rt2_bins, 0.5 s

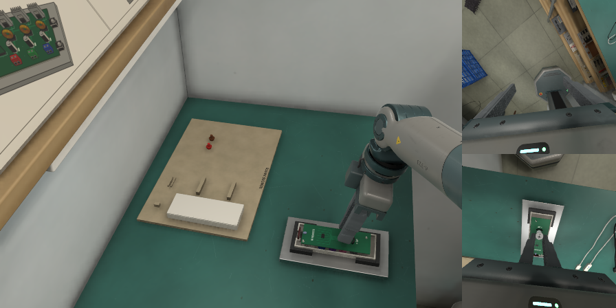R 340 -448 60, 9 -20 -97, 89 45 -1, 19. L 414 157 324, 0 0 -100, 0 -100 0, 128. Base. Camera 921 -188 785, -55 -52 -65, -65 76 -5

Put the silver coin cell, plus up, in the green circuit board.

0 128 127 127 128 128 128 225 128 128 128 128 128 128 0 128 128 128
